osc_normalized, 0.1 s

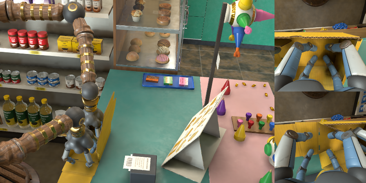R 621 -185 39, 1 22 -98, 80 58 14, 77, tips 0 -49 179, 48 1 179, 0 48 178, -49 0 179. L 641 -29 17, -1 2 -100, -60 80 3, 43, tips 0 35 176, 28 0 175, 0 -28 175, -28 0 175. Base. Camera 869 -1265 1140, -1 83 -56, 100 3 3

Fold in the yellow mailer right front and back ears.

[0.002, 0.013, 0.000, -0.004, -0.007, -0.005, 0.20, 0.000, 0.000, 0.000, 0.000, 0.000, 0.000, 0.000, 0.000, 0.000, 0.000, 0.000, 0.000, 0.000, 0.000, 0.000, 0.000, 0.000, 0.000, 0.59, 0.000, 0.000, 0.000, 0.008, -0.003, 0.005, 0.000, -0.009, 0.008, 0.000, 0.000, 0.000, 0.000, 0.000, 0.000]
